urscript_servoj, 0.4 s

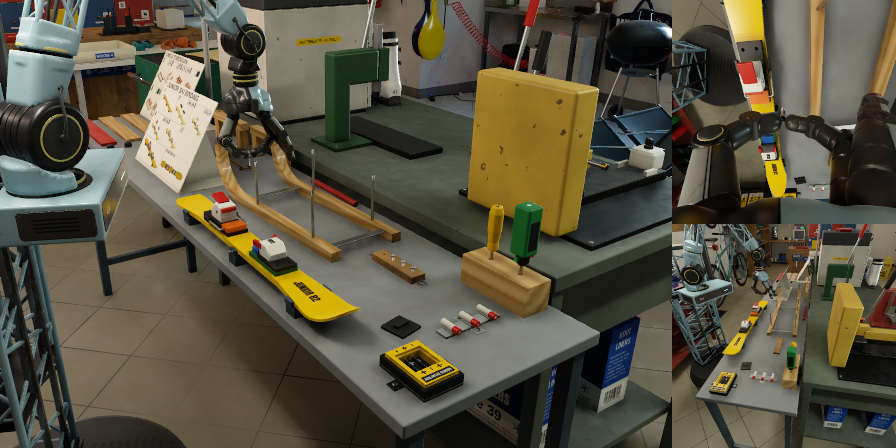R joints -48 16 -16 128 6 37 10, 464 265 224, 1 -1 -100, 96 29 1, 3, tips 0 -16 158, 30 107 171, 0 11 160, -30 95 176. Torso joints 555. Base. Camera 432 -1310 722, 14 91 -40, 99 -16 0
servoj([-0.8371, 0.2770, -0.2805, 2.2342, 0.1088, 0.6416, 0.1831])
rq_move(249)
set_thumb([0.000, -0.016, 0.158])
set_index([0.030, 0.107, 0.171])
set_middle([0.000, 0.011, 0.160])
set_ring([-0.030, 0.095, 0.176])
set_torso([0.555])
set_base([0.000, 0.000, 0.0000])

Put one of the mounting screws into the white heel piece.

servoj([-0.9599, 0.3223, -0.2288, 2.3278, 0.1362, 0.5027, 0.3593])
rq_move(255)
set_thumb([0.000, -0.011, 0.155])
set_index([0.030, 0.109, 0.170])
set_middle([0.000, 0.004, 0.156])
set_ring([-0.030, 0.096, 0.176])
